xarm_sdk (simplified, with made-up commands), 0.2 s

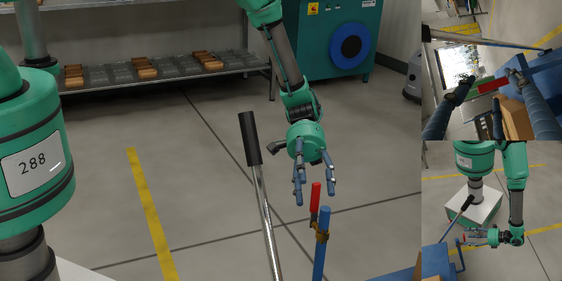R 633 342 168, 35 -90 -27, -55 4 -84, 75. Camera 808 -478 714, -42 79 -45, 89 46 -3
arm.set_servo_cartesian([633.0, 342.3, 168.5, -107.7, -28.7, -150.0])
arm.set_gripper_position(497)

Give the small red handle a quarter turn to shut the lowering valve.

arm.set_servo_cartesian([635.1, 337.8, 166.1, -107.7, -28.7, -150.1])
arm.set_gripper_position(383)
